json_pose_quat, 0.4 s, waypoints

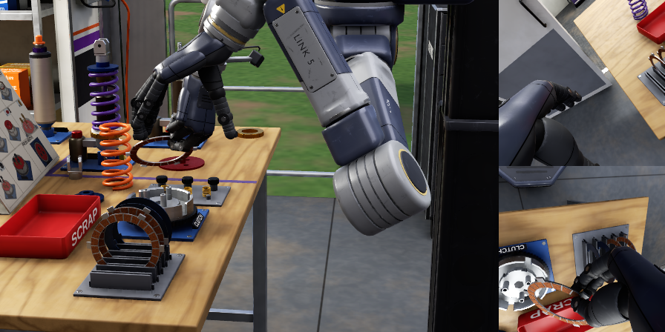R 413 -16 210, 66 -39 -64, -32 62 -72, 0, tips 15 41 123, 23 53 125, 5 53 125, -10 43 56, -22 42 51. L 305 369 328, 0 0 -100, -100 0 0, 96, tips 15 12 123, 21 -106 124, 4 -106 125, -13 -107 122, -28 -104 102. Base. Camera 61 1433 603, 14 -95 -29, -99 -15 -1
{"right": {"position": [0.413, -0.016, 0.210], "rotation": [0.278, -0.292, 0.856, -0.324], "gripper": 0.000, "thumb": [0.015, 0.041, 0.123], "index": [0.023, 0.053, 0.125], "middle": [0.005, 0.053, 0.125], "ring": [-0.010, 0.043, 0.056], "little": [-0.022, 0.042, 0.051]}, "left": {"position": [0.305, 0.369, 0.328], "rotation": [0.002, 0.707, -0.707, 0.000], "gripper": 0.096, "thumb": [0.015, 0.012, 0.123], "index": [0.021, -0.106, 0.124], "middle": [0.004, -0.106, 0.125], "ring": [-0.013, -0.107, 0.122], "little": [-0.028, -0.104, 0.102]}, "base": [0.000, 0.000, 0.000]}

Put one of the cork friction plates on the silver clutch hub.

{"right": {"position": [0.431, -0.083, 0.144], "rotation": [0.267, -0.408, 0.749, -0.449], "thumb": [0.017, 0.060, 0.115], "index": [0.021, 0.043, 0.121], "middle": [0.006, 0.042, 0.120], "ring": [-0.010, 0.043, 0.055], "little": [-0.021, 0.041, 0.052]}, "left": {"rotation": [0.001, 0.707, -0.707, 0.000]}}
